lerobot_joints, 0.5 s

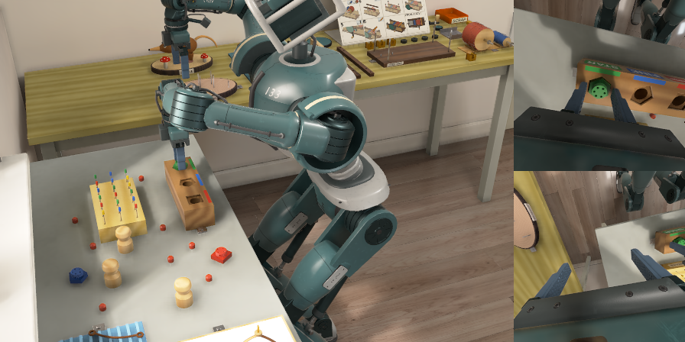R joints 55 110 -28 127 -63 106 -153, 243 -409 239, 0 0 -100, 0 100 0, 110. L joints 107 -11 -104 90 108 -73 94, 324 -139 81, 0 0 -100, 4 100 0, 44. Torso joints 253. Base. Camera 588 1346 970, -26 -81 -53, -95 33 -2
{"right_j1.pos": 55.4, "right_j2.pos": 110.0, "right_j3.pos": -27.7, "right_j4.pos": 126.9, "right_j5.pos": -62.6, "right_j6.pos": 105.5, "right_j7.pos": -153.0, "right_grip.pos": 100, "left_j1.pos": 107.1, "left_j2.pos": -11.4, "left_j3.pos": -104.5, "left_j4.pos": 90.1, "left_j5.pos": 107.6, "left_j6.pos": -73.0, "left_j7.pos": 94.3, "left_grip.pos": 40, "t1.pos": 253.1, "forward.pos": 0.0, "left.pos": 0.0, "turn_left.pos": 0.0}

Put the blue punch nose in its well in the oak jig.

{"right_j1.pos": 55.4, "right_j2.pos": 109.9, "right_j3.pos": -27.6, "right_j4.pos": 126.9, "right_j5.pos": -62.6, "right_j6.pos": 105.6, "right_j7.pos": -153.0, "right_grip.pos": 100, "left_j1.pos": 110.7, "left_j2.pos": -3.6, "left_j3.pos": -102.1, "left_j4.pos": 91.0, "left_j5.pos": 110.3, "left_j6.pos": -77.1, "left_j7.pos": 88.3, "left_grip.pos": 40, "t1.pos": 252.8, "forward.pos": -0.1, "left.pos": 0.1, "turn_left.pos": 0.0}
